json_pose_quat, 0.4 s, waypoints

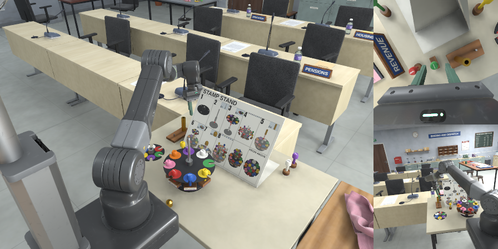R 694 291 100, -9 -23 -97, -94 35 1, 48. Base. Camera -223 -562 850, 59 59 -55, 70 -71 -2
{"arm": {"position": [0.694, 0.291, 0.100], "rotation": [0.104, 0.566, -0.815, 0.067], "gripper": 0.048}, "base": [0.000, 0.000, 0.000]}

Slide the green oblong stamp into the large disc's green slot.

{"arm": {"position": [0.698, 0.290, 0.097], "rotation": [0.101, 0.567, -0.814, 0.068]}}
